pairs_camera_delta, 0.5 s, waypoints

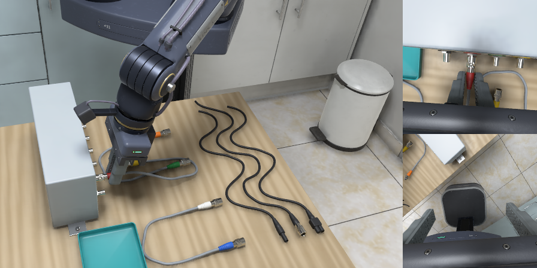R -294 -303 885, -10 73 67, -97 -23 11, 110. L -160 72 885, -34 75 56, -34 -66 67, 14. Camera 714, 10 -73 -67

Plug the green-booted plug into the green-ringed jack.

R: position x=+0 y=+0 z=+0 rotation rx=-0.1 ry=+0.0 rz=+0.0 | L: position x=+4 y=-15 z=-13 rotation rx=+0.1 ry=-0.3 rz=-0.4 grip=+7
